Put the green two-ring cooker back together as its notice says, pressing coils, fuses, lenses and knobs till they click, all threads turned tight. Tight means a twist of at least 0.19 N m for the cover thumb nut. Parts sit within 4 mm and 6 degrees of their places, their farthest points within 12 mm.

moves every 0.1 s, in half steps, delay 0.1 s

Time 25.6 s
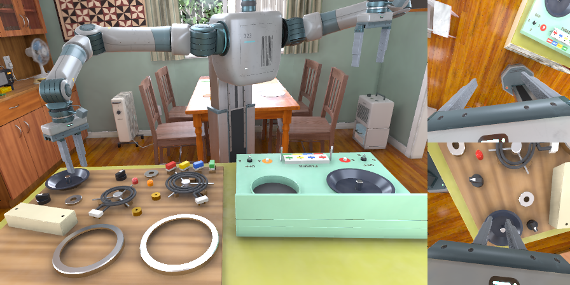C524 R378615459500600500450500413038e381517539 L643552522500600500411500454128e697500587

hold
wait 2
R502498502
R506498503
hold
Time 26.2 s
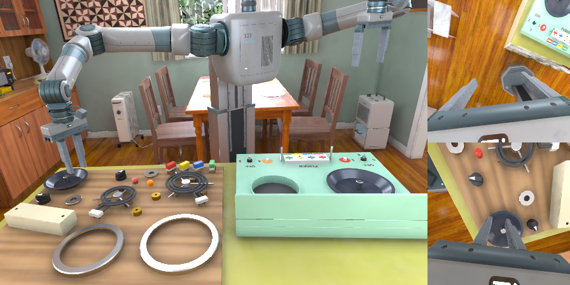C524 R378616459500600500450500413038e381517539 L643552522500600500411500454128e697500587

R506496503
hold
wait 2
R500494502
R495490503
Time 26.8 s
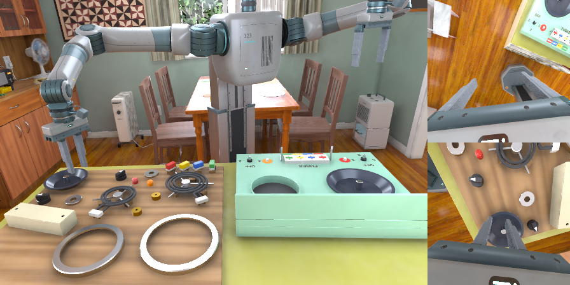C524 R379615460500600500450500413038e381516539 L643552522500600500411500454128e697500587

R483490503
R467494504
R450498505
R440500505
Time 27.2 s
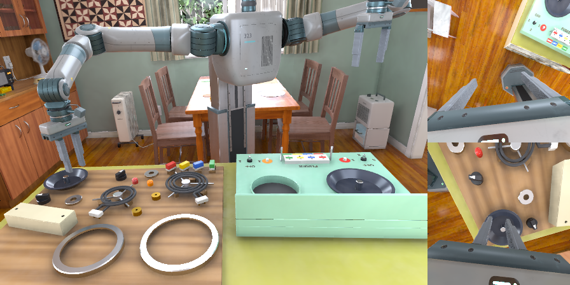C524 R375614460500600500450500413038e381516539 L643552522500600500411500454128e697500587

R448502505
R463504503
hold
R493500503
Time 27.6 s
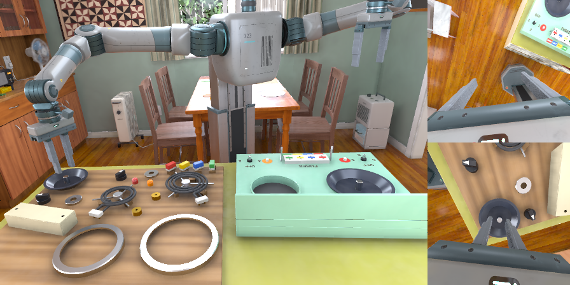C524 R366615460500600500450500413038e381517538 L643551522500600500411500454128e697500587

hold
hold
R500516502
R500534502e500516488
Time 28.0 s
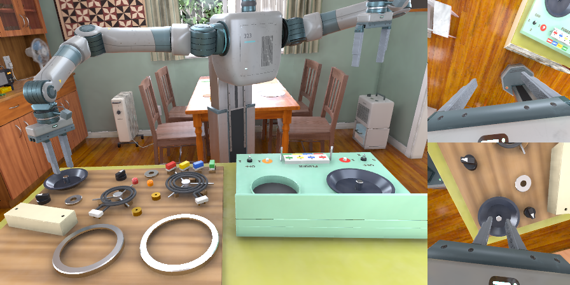C524 R366616460500600500450500413038e381517538 L643552522500600500411500454128e697500587

R500542502
R500540502
R499534504
R501530504
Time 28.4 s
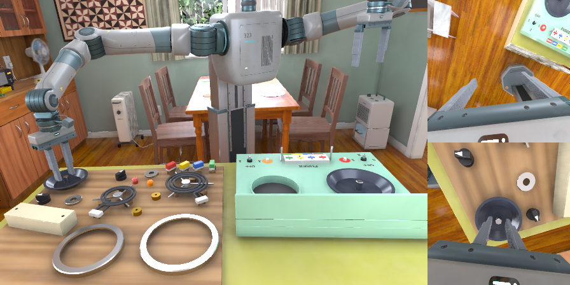C524 R366624460500600500450500413038e381520535 L643552522500600500411500454128e697500587

R502520502
hold
hold
hold
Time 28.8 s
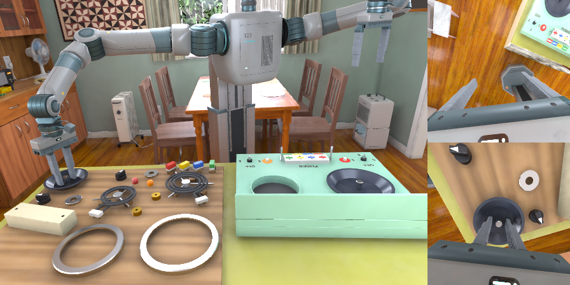C524 R366627460500600500450500413038e381520534 L643552522500600500411500454128e697500587

hold
R500496502500500500462
hold
hold
R502498502
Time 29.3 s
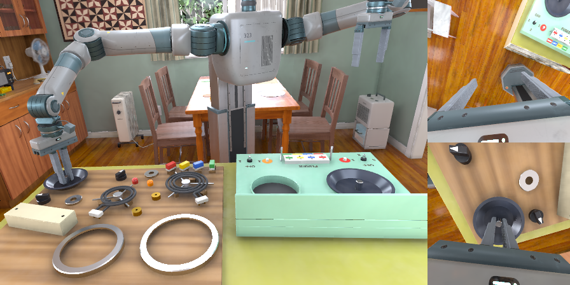C524 R366627460500600500450500413017e381520534 L643552522500600500411500454128e697500587

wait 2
R504486503
R512472500
R536460494
R566454486500502500500e499492504
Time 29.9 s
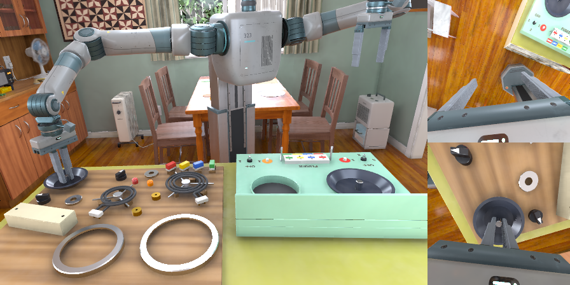C524 R367624460500600500450500413017e381519535 L643552522500600500411500454128e697500587

R598458477
R617462473500504500500
R627472471
R632476469e507500463
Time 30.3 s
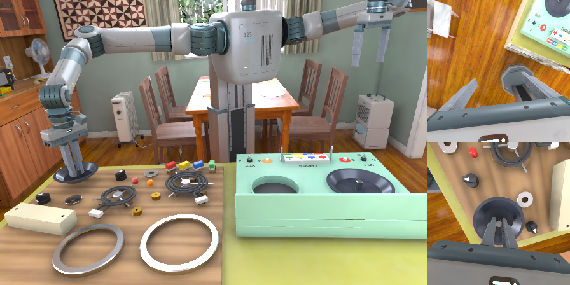C524 R384617456499600500448500414017e382517533 L643552522500600500411500454128e697500587

R632480467498504498500e508508455
R632482469e509516451
R634482470498504498500
R634484470500504500500
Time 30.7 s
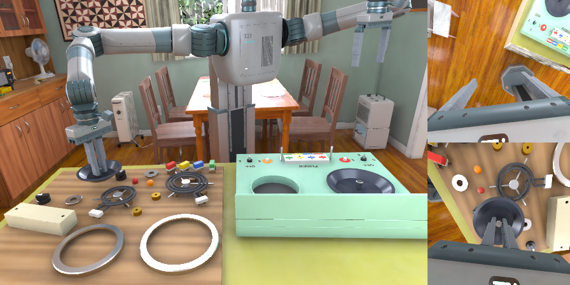C524 R407614450500600500447500415017e383519525 L643551522500600500411500454128e697500587

R634486470500504500500
R632486467500504500500
R632486469500504498500
R632484469500506498500
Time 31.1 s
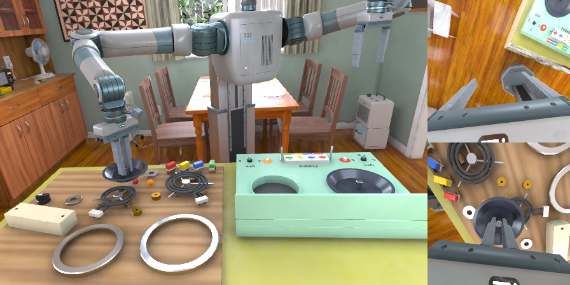C524 R430612444499600500445500417017e388521511 L643552522500600500411500454128e697500587

R632484469
R632484469498504500500
R634486470498504500500
R634486470498506500500
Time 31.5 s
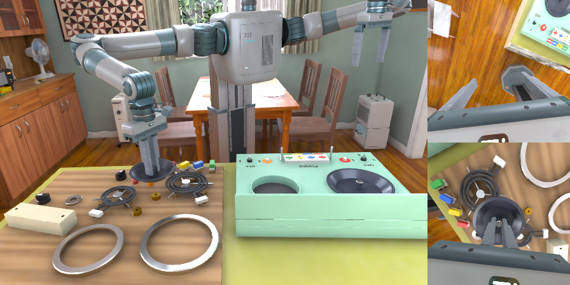C524 R453610438500600500442500418017e396524495 L643552522500600500411500454128e697500587

R634486470
R632484469500504498500
R632484469500504498500
R632484469e593516405
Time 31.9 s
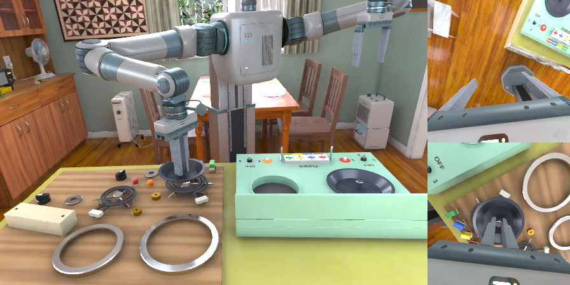C524 R477608433500600500440500420017e409528478 L643552522500600500411500454128e697500587

R632484469498504500500e598508408
R634486468498504500500
R632486467498504500500
R632486469498504500500
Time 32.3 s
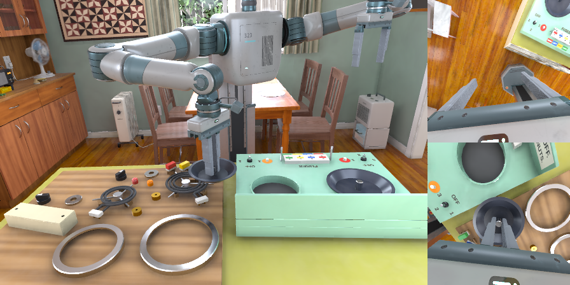C524 R500606427500600500438500422017e426530463 L643552522500600500411500454128e697500587

R632488469498504500500
R631492471
R623498472500502500500
R611504474
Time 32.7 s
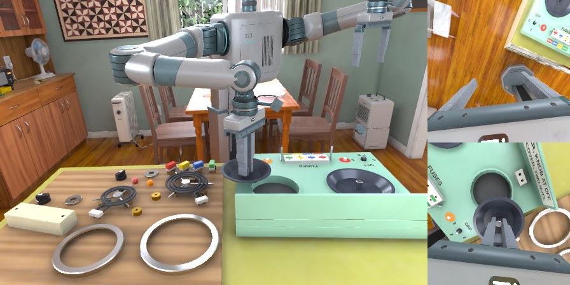C524 R523605421500600500436500423017e447532452 L644552522500600500411500454128e697500587

R583512481498502498500
R553516489498502498500
R523510496
R508504499
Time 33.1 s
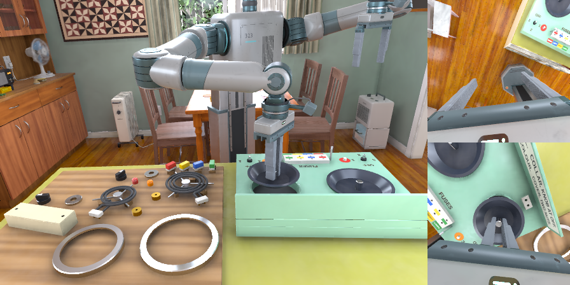C524 R537607418500600500435500424017e458534448 L644552522500600500411500454128e697500587

hold
hold
hold
hold
hold
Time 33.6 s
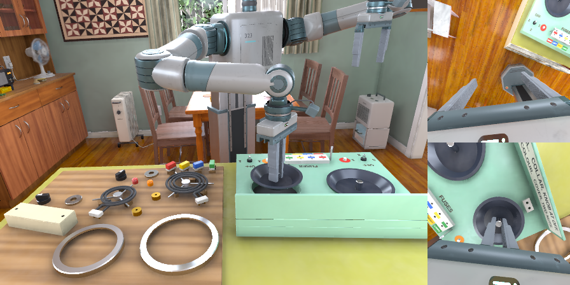C524 R538608417500600500435500424017e458534448 L644552522500600500411500454128e697500587

R496496501
hold
hold
hold
hold
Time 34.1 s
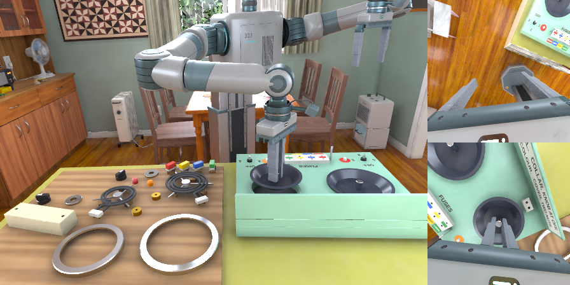C524 R538608417500600500435500424017e458534448 L644552522500600500411500454128e697500587

R498516502e509502498
R498532502
R498536502
R500528502500500500500
R500520502
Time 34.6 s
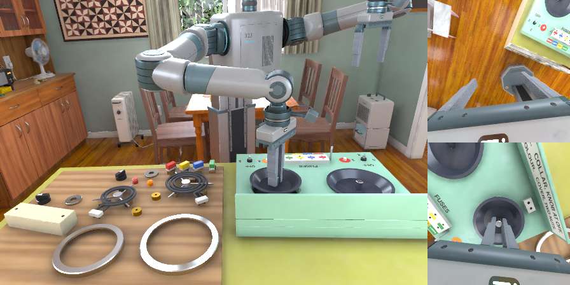C524 R537613417500600500435500424017e458535448 L644552522500600500411500454128e697500587

R500518502
R500516502
R500514502
R500508502
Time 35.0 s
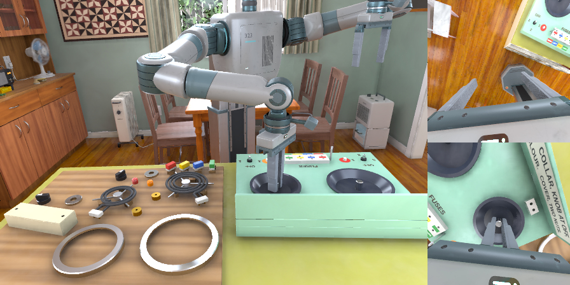C524 R538616417500600500435500424017e459537448 L644552522500600500411500454128e697500587

hold
hold
hold
R500498502500500500514
hold
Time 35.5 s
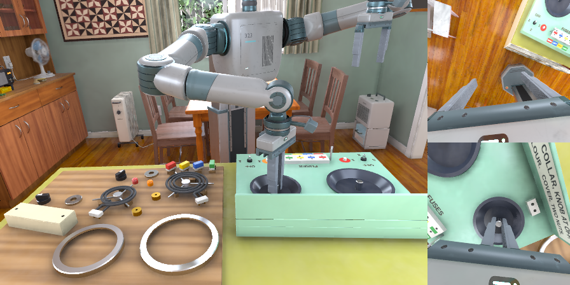C524 R538617417500600500435500424017e459537448 L644552522500600500411500454128e697500587

hold
hold
R497496504
hold
R498488502
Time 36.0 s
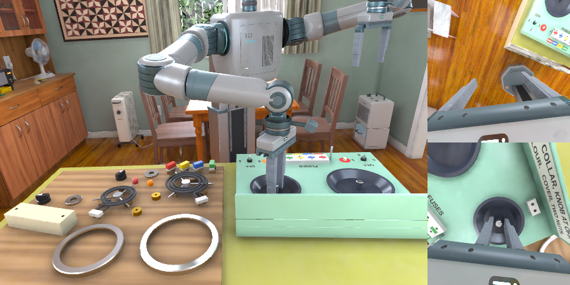C524 R537617417500600500435500424031e459537448 L644552522500600500411500454128e697500587

R500478502
R492462499
R478450496500502500500
R452452485500508500500
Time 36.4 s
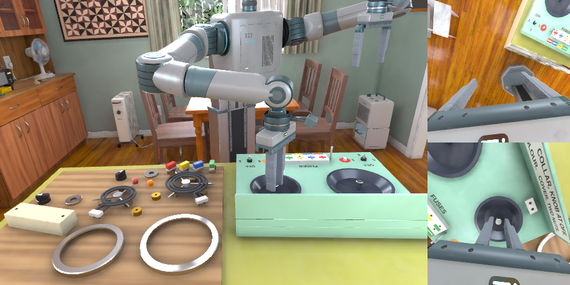C524 R536612417500600500435500424031e457535448 L644552522500600500411500454128e697500587

R419464477500512500500
R392480468500516500500
R377490463500520500500
R371496460500524500500
